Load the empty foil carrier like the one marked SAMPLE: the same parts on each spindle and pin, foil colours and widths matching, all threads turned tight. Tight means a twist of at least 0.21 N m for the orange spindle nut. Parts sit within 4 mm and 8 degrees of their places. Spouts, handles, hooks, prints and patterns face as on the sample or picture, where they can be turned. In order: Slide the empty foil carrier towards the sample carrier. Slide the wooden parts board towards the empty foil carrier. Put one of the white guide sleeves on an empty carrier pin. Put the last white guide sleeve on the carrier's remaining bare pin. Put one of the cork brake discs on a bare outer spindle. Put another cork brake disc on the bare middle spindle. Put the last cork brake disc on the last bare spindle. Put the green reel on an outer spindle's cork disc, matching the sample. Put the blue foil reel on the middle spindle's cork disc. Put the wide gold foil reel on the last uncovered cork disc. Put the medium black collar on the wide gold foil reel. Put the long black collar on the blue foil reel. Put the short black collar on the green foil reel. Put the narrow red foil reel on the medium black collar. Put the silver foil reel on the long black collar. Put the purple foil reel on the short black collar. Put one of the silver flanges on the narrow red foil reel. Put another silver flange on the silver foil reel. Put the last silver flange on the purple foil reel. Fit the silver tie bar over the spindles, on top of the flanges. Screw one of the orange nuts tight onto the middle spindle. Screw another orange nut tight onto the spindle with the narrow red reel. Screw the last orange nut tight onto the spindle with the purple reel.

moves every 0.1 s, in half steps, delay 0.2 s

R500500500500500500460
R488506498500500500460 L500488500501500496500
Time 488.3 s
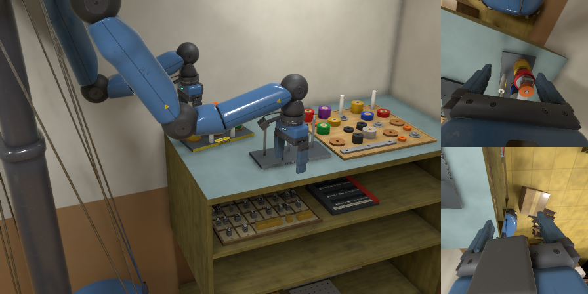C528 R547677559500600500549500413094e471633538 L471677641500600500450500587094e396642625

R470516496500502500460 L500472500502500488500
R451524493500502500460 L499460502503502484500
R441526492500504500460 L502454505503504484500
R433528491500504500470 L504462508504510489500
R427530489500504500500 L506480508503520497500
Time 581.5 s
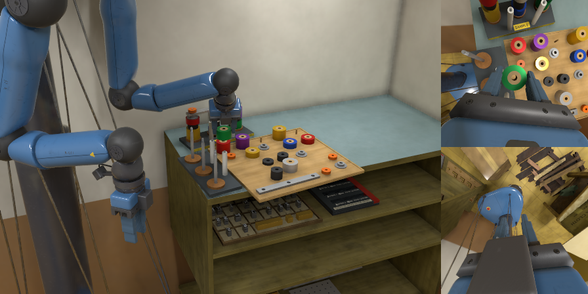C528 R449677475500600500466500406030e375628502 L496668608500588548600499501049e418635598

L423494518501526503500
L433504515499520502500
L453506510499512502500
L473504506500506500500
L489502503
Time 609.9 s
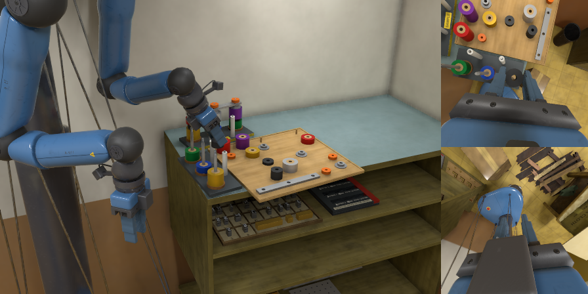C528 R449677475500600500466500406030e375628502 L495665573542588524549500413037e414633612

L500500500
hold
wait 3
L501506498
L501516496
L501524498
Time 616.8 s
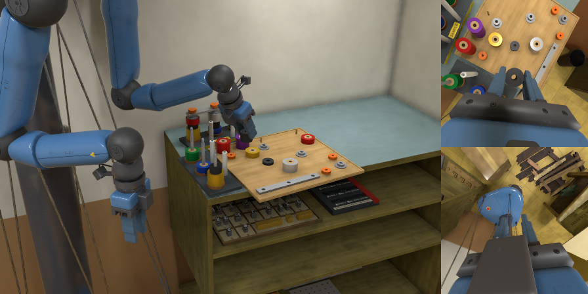C528 R449677475500600500466500406030e375628502 L513664589533588535573500431037e421636599

L410500512500490500500
L424500510499494502500
L439500508501496503500
L458500506500496500500
L476500503500498500500
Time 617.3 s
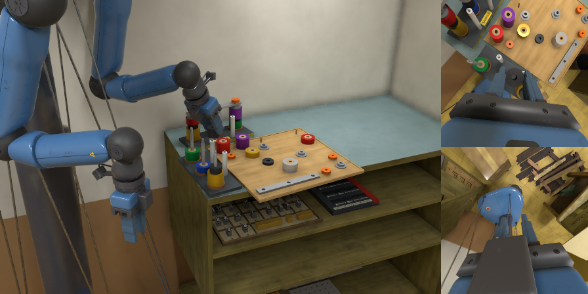C528 R449677475500600500466500406030e375628502 L489663592530588537578500438037e405630612

L489500501
hold
hold
hold
hold
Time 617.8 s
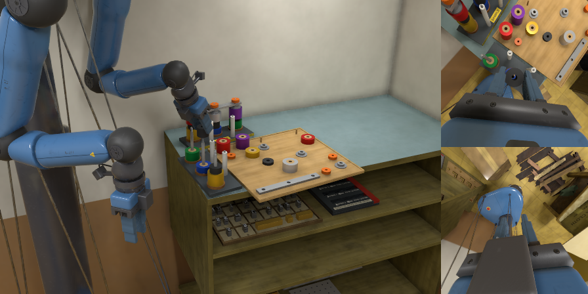C528 R449677475500600500466500406030e375628502 L485664592529588538579500439037e403629615

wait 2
L498510499
L498520499
L498528499
L500536500
L500554500
L500570500
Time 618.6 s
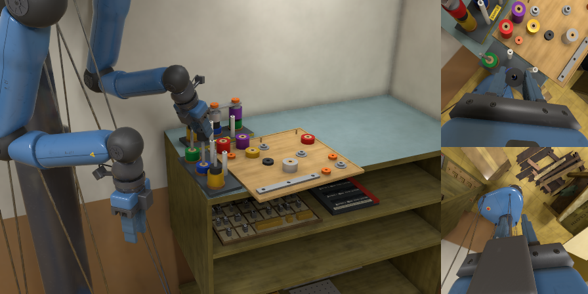C528 R449677475500600500466500406030e375628502 L484669592529588538579500439037e402629615

L500574500
L500568500
L500548500
L500530500500500500512
L500514500
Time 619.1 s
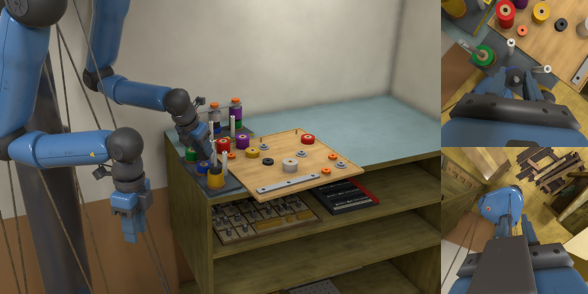C528 R449677475500600500466500406030e375628502 L484687592529588538579501439037e402629616

hold
hold
hold
hold
L500482500498500499500
L500462500
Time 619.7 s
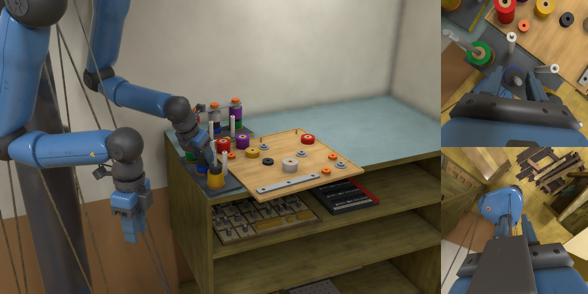C528 R449677475500600500466500406030e375628502 L484689592529588538579501439049e402629616

L502444501500498500500
L508434502500494500500
L531440510500492500500
L555456519500492500500
L578474526500490500500
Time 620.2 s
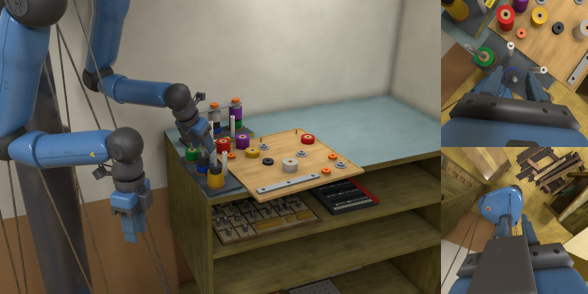C528 R449677475500600500466500406030e375628502 L486676593528588538581500441049e403630612

L592490529502488501500
L597506530503488499500
L597518532501488498500
L591530531500486500500
L587540529500486500500
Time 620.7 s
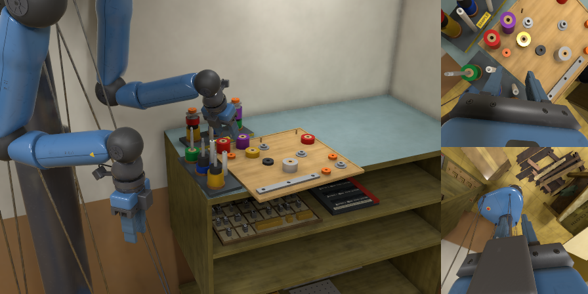C528 R449677475500600500466500406030e375628502 L508673600524588541586500449049e421636597

L580550525501490498500
L573554521501490498500
L562548517501492498500
L548538513500494500500
L532528510
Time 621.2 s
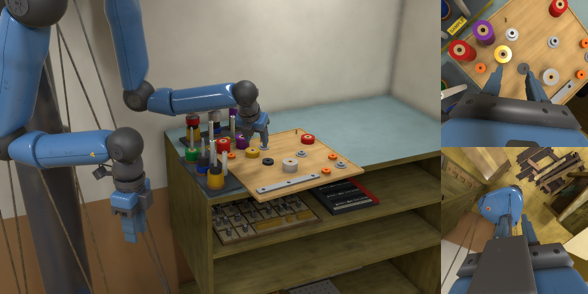C528 R449677475500600500466500406030e375628502 L531685608519588543592500460049e442636593

L519516506
L508508502501500498500
hold
hold
hold
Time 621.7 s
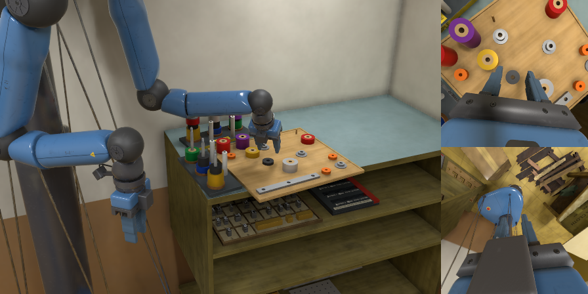C528 R449677475500600500466500406030e375628502 L537690610518588544592500462049e447635593

hold
L500514500
L499528497
L499536497
L500538500
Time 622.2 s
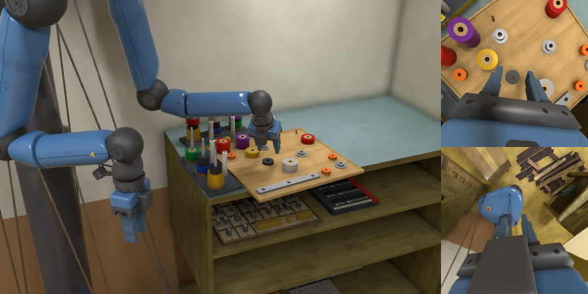C528 R449677475500600500466500406030e375628502 L537693610518588544592500462049e447635593

L500532500
L500520500
L500508500
L500502500
hold
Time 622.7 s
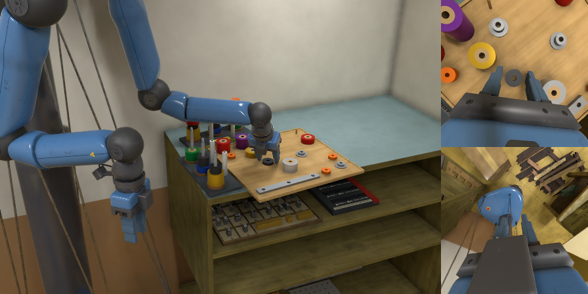C528 R449677475500600500466500406030e375628502 L537701610519588544592500462049e448635593

L498500499500500500482
hold
hold
hold
hold
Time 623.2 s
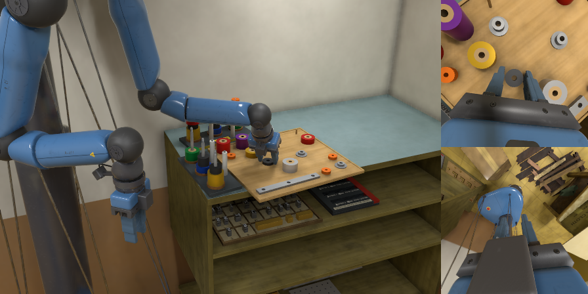C528 R449677475500600500466500406030e375628502 L537701610519588544592500462037e448635593

hold
L500500500500500500492
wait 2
L494484500500498500500
L485468502
L466450502499494502500
L448438505502490501500
L436430505502486501500
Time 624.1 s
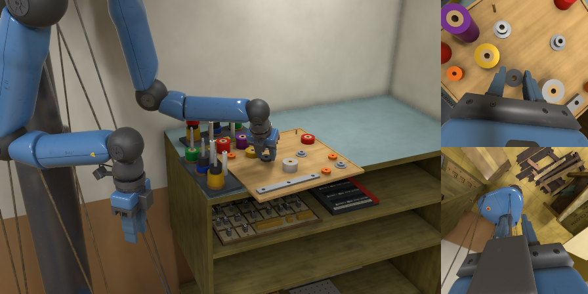C528 R449677475500600500466500406030e375628502 L533694610517588544593500464037e444636593

L432426504500484500500
L430426503499484502500
L427428504501482503500
L421438505502480501500
L413450504500482500500
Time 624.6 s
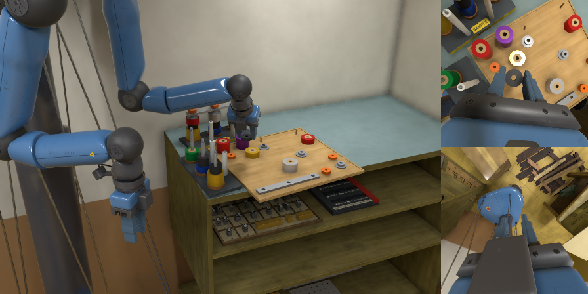C528 R449677475500600500466500406030e375628502 L515675611511588546597500477037e430636595

L404466506499482502500
L400482506501482503500
L400494504502484501500
L406500504500486500500
L421500505499488502500
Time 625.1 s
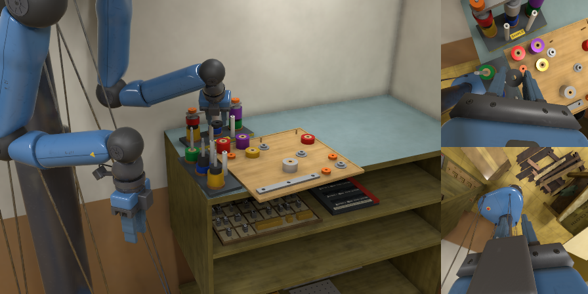C528 R449677475500600500466500406030e375628502 L489667612503588548600500493037e411634599

L438500504499492502500
L460500502500496500500
L475500500500496500500
L487500500
hold
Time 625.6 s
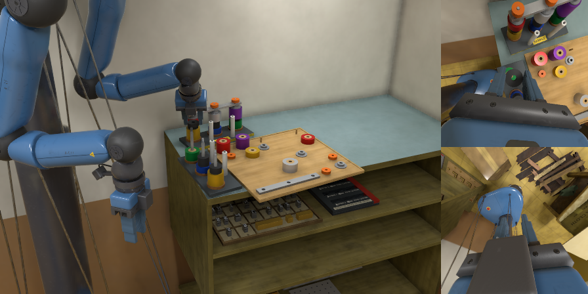C528 R449677475500600500466500406030e375628502 L474667613500588548600500500037e397629603

hold
L502500501
hold
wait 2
L498508499
L497518501
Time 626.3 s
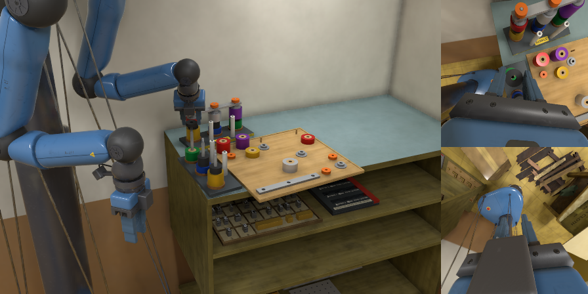C528 R449677475500600500466500406030e375628502 L474667613499588548600500501037e397629603

L497526501
L500532500
L500546500
L500562500
L500566500
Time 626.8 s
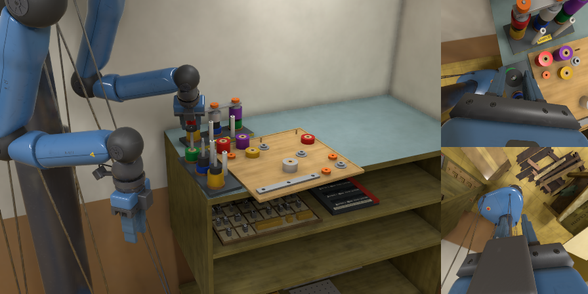C528 R449677475500600500466500406030e375628502 L473673613499588548600500501037e396628603

L500560500
L500546500
L500528500500500500512
L500512500
hold
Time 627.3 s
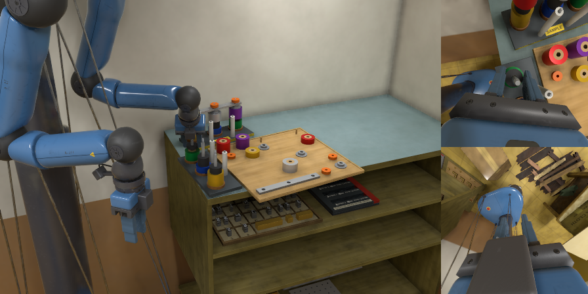C528 R449677475500600500466500406030e375628502 L473689613499588548600500501037e396629603

hold
hold
hold
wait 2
L500482500501502498512
L500460500
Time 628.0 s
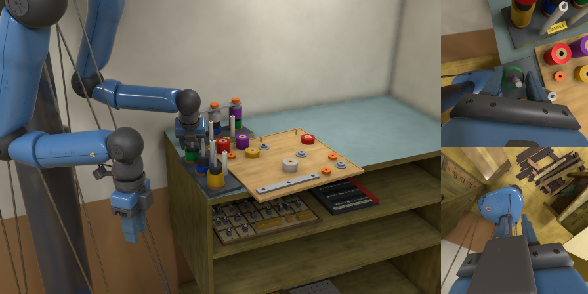C528 R449677475500600500466500406030e375628502 L473690613499588548600501501049e396629603

L504436501500504500500
L510416503500508500500
L523406507500510500500
L540408513500512500500
L562424522500514500500
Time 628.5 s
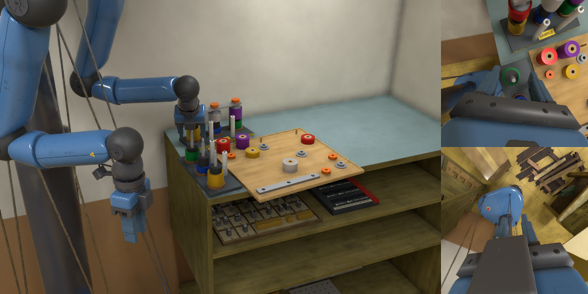C528 R449677475500600500466500406030e375628502 L475674614503588548600499496061e396629602

L581442528502514501500
L593460531502514501500
L599476533500516500500
L600492535500518500500
L600502535500518500500
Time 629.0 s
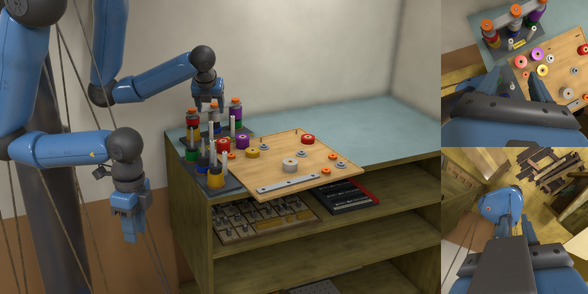C528 R449677475500600500466500406030e375628502 L495657620509588547598500483061e418635595

L599512533501518498500
L597522532501518498500
L597530532501518498500
L597536530501518498500
L594542529500518500500
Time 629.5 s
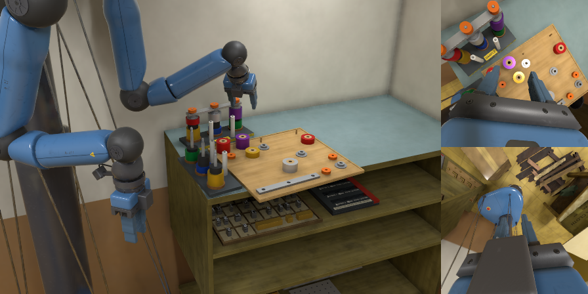C528 R449677475500600500466500406030e375628502 L522660630516588545594500466061e440636595

L592546529500518500500
L590550528501516498500
L588552526501516498500
L585554524501516498500
L585556524499514497500
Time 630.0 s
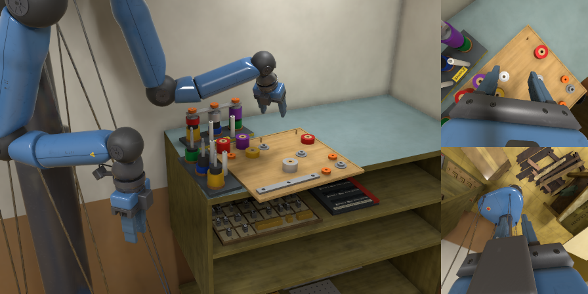C528 R449677475500600500466500406030e375628502 L547672638523588542588501452061e458632599

L580558525499514497500
L576556524500512500500
L564550518500510500500
L552540514499508497500
L535530509
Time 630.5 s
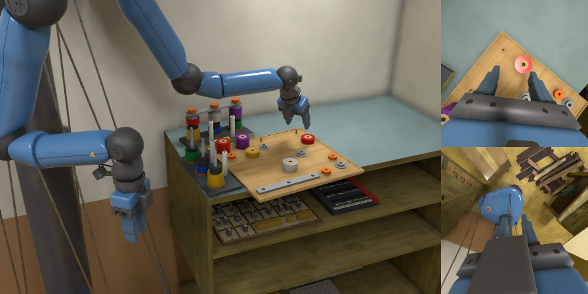C528 R449677475500600500466500406030e375628502 L570687646528588539581501441061e478623605

L520518504
L508508500500502500500
hold
hold
hold
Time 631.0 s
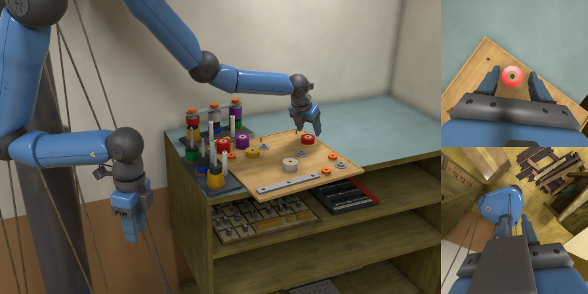C528 R449677475500600500466500406030e375628502 L577692648529588538579500439061e485619607

hold
L497516501
L495532503500498500500
L495532503
L500522500
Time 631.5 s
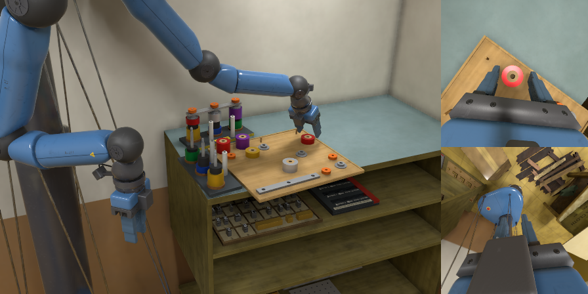C528 R449677475500600500466500406030e375628502 L576696648529588538579500439061e486618608

L500512500
hold
hold
L500498500500500500482
hold
hold
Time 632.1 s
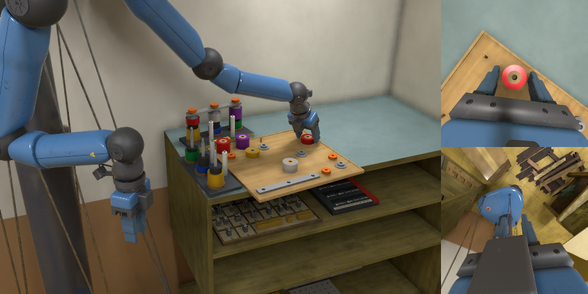C528 R449677475500600500466500406030e375628502 L576699648529588538579500439061e487617608

hold
hold
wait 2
L498500499500500500492
hold
hold
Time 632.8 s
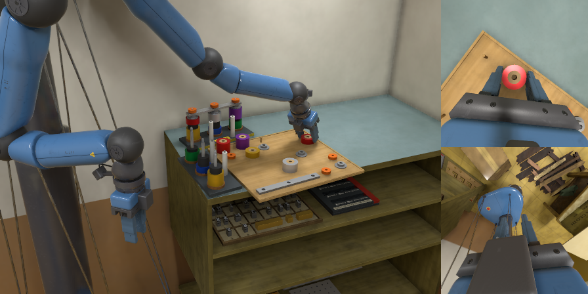C528 R449677475500600500466500406030e375628502 L576699648529588538579500439049e487617608

hold
L494486494
L482470484
L466458466501502498500
L450450453
L440446444500502500500
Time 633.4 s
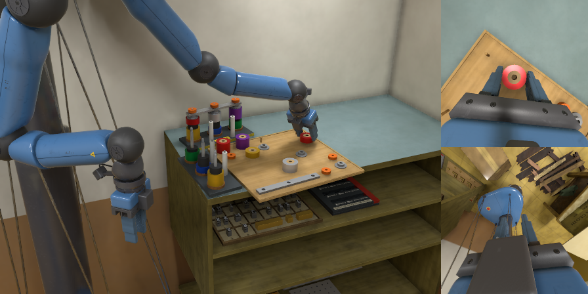C528 R450677475500600500466500406030e375628502 L573695646529588538579500439049e479623605

L435442440
L432444437500504500500
L432446437
L430450434501504503500
L431452432501504503500
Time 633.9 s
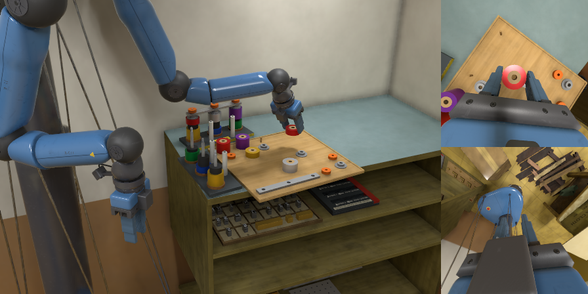C528 R449677475500600500466500406030e375628502 L556680630531588537577499437049e457633597

L429454432500504500500
L427456431500504500500
L423464430500504500500
L424472428500504500500
L422484427499504502500
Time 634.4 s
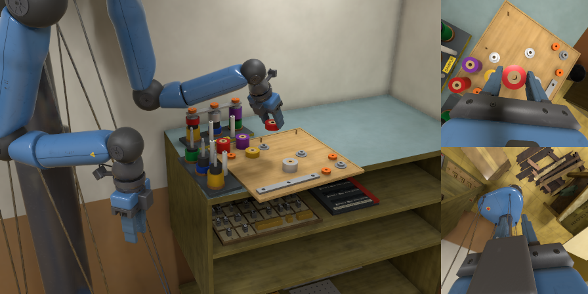C528 R449677475500600500466500406030e375628502 L536667611532587536575500434049e438636594

L421494425499504502500
L421500425
L423502426500502500500
L423506426498504499500
L425506426497504501500
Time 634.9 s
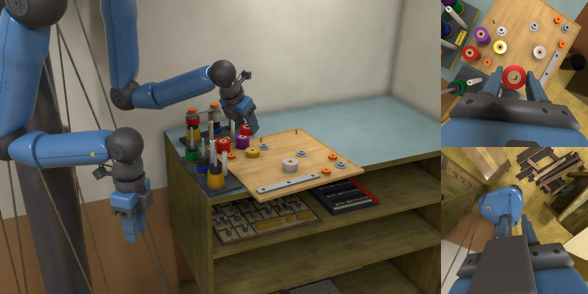C528 R449677475500600500466500406030e375628502 L515664591533587536573500431049e423636599

L432506435499502502500
L445506447
L461506463
L476504476
L488502486500502500500
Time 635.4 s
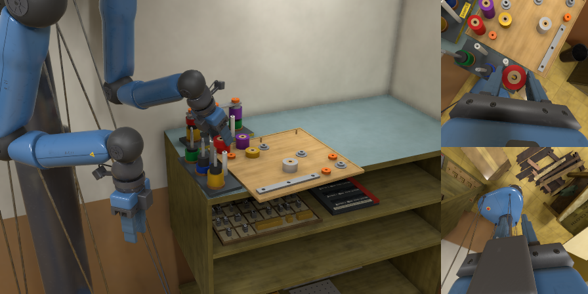C528 R449677475500600500466500406030e375628502 L497665574534587535571500430049e420635606

hold
hold
hold
hold
hold
hold
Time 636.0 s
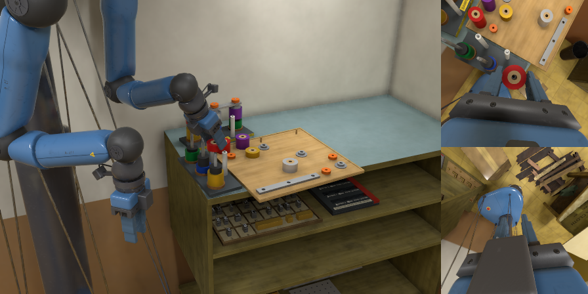C528 R449677475500600500466500406030e375628502 L494666572534587534571500429049e420635607

L500508500
L500516500
L500526500
L500534500
L498544499
L498550499
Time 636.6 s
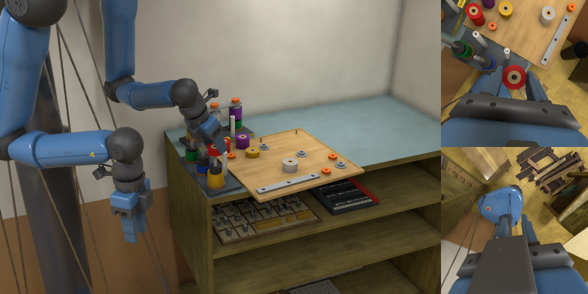C528 R449677475500600500466500406030e375628502 L495671572534587535571500429049e419634608

L500542500
L500526500498500499512
L500512500
hold
hold
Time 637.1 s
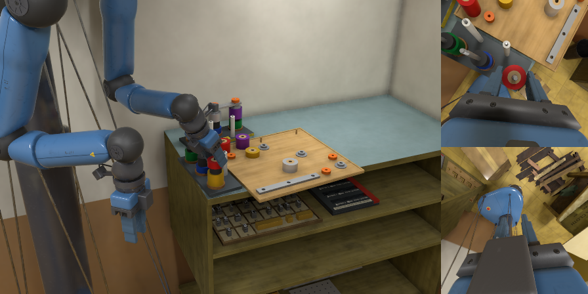C528 R449677475500600500466500406030e375628502 L494681572535587534571500429049e418634609

hold
hold
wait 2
L502482501
L507466504501500503500
L529462513501498503500
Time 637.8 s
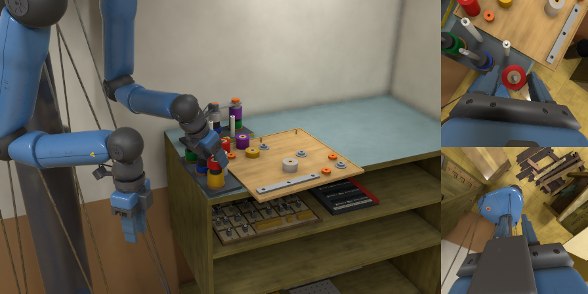C528 R449677475500600500466500406030e375628502 L495680572535587534571500429061e418634609

L554464523
L574466532500496500500
L585472537500494500500
L589486538501494498500
L591502539501494498500
